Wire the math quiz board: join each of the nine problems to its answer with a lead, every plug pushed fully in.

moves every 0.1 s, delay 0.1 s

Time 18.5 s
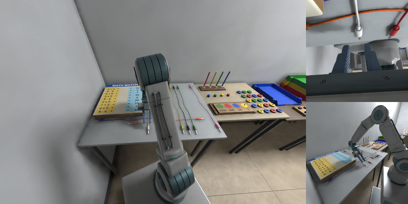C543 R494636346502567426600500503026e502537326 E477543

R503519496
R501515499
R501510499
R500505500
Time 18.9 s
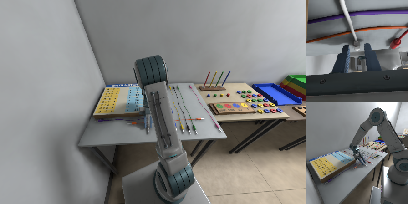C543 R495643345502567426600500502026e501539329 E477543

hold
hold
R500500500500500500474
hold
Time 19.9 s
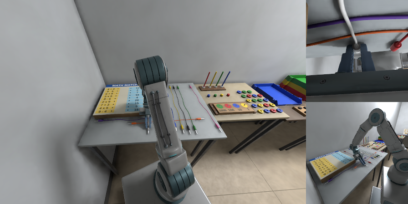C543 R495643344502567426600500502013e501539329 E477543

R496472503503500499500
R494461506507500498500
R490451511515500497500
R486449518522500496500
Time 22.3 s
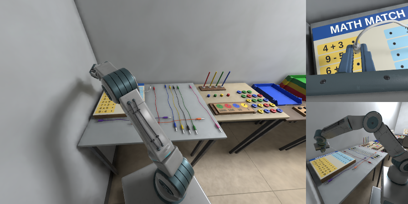C543 R423613431505574567600500493013e476548323 E477543

R494519522
R498514515
R500508508
hold
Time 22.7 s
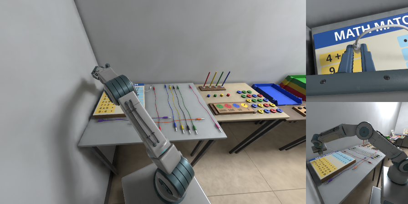C543 R420619439504574567600500493013e471558332 E477543

R500501500
R500500499
hold
hold
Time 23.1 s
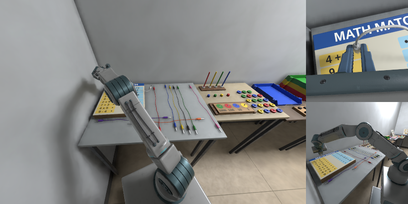C543 R420620439504574567600500493013e471559332 E477543

R501501500
R502502501
R504504502
R505506503
R505506503
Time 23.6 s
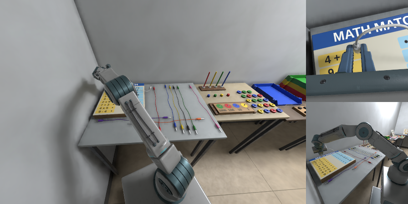C543 R421620439504574567600500493013e471559332 E477543

R504504503500500499500
R502503502
R501504501
R500507500
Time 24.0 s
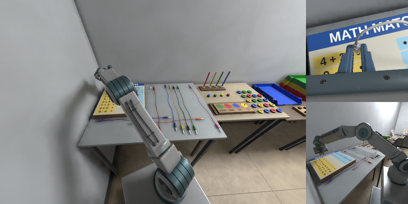C543 R422623441505574567600499493013e471560333 E477543

R500510500
R500512500
R501513500
R500513499
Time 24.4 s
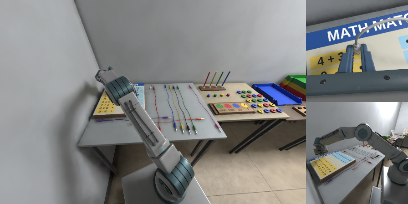C543 R422626441505574567600499493013e471561333 E477543

R500514499
R500515500
R500517500
R500518500
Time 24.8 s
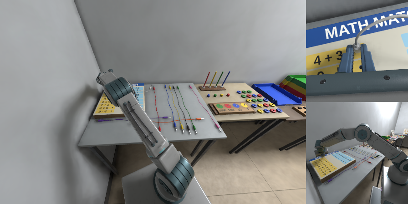C543 R422630441505573568600500493013e469562334 E477543

R500514500
R500513500
hold
hold
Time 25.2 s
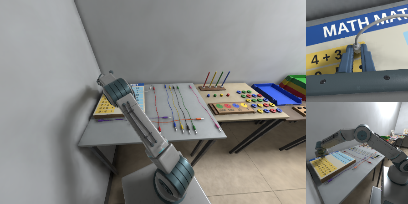C543 R422632441505573568600500493013e468563334 E477543

R500507500
R500502500
R500500500
R500500500498500500510
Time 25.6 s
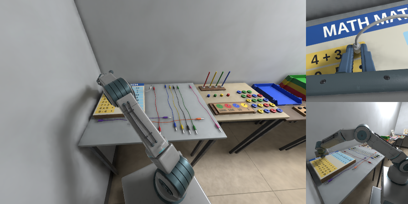C543 R422632441505573568600499493013e469562333 E477543

hold
R501499500
hold
hold
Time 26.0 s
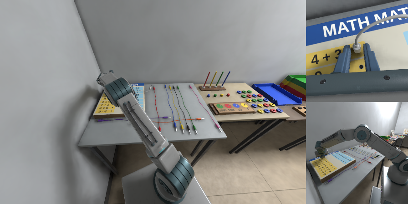C543 R422632441505574567600499493023e469563334 E477543

hold
R500495496
R500488490
R499477480501500498500
R498470473501499495500
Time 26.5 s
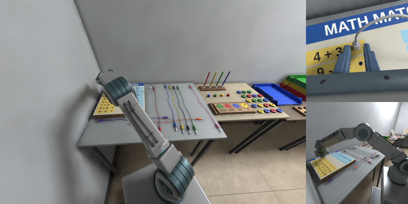C543 R423629438505574567600499493023e470560332 E477543

R498465469499496486500
R500466469497492477500
R503469473494487472500
R509472478492484473500
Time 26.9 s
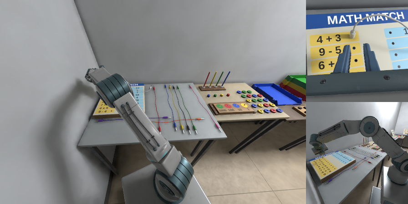C543 R422615425517573566597476502023e470553323 E477543

R518478486491482475500
R525484493491480476513
R531490500492478477500
R534496507493477478500
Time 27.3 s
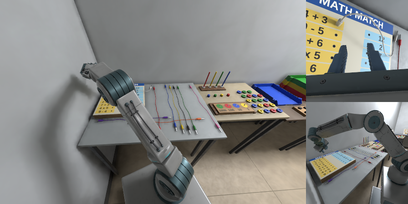C543 R430606420525573564578446531036e474548320 E477543

R536501512493476480500
R537504515492475480500
R539505516490475481500
R538505516488476482500
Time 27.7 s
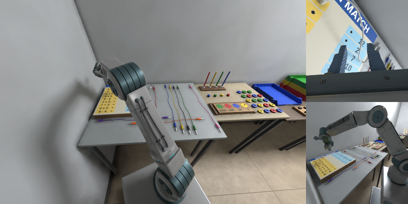C543 R445607425523572565543432560036e483542321 E477543

R537505517486477482500
R536504516485478480500
R533504515486480479500
R530504514487480477500
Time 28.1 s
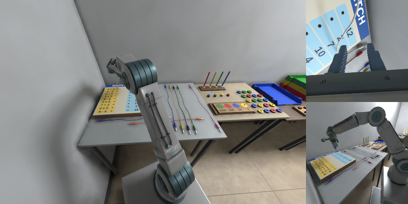C543 R460609432524578557503440580036e492541327 E477543

R528504513489480476500
R526504513491480476500
R525504513494479476500
R525506514495477477500
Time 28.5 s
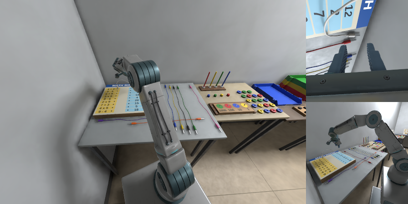C543 R471610438534577555461458582036e495544332 E477543

R523509514496475480500
R522510514497473482500
R522512514497472484500
R521515514496471486500
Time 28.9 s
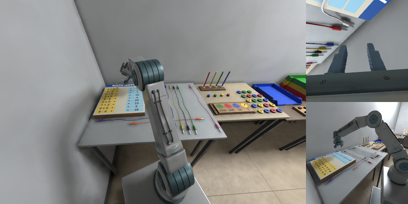C543 R481614444533569564425479562036e499543334 E477543

R521520516497471488500
R522524518498472489500
R521529519499478491500
R520531518499485493500
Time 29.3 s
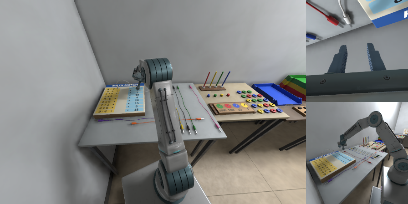C543 R490623451518567572404496528036e506542336 E477543

R514525514500492496500
R509516510
R503507504
hold
